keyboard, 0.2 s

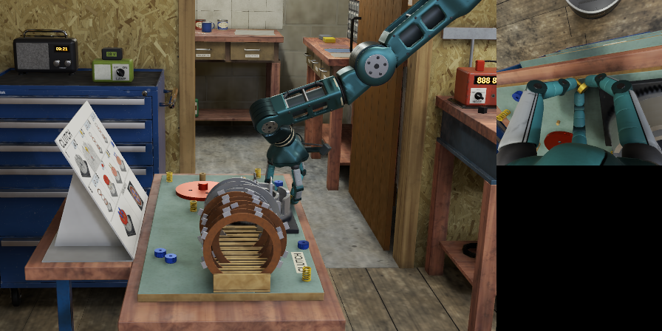R 113 560 1703, 11 98 14, -61 17 -78, 18, tips 0 -13 149, 17 10 152, -17 10 152. Base. Camera 597, 0 27 96, 100 -2 0

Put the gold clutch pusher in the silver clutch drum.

> r4 x15
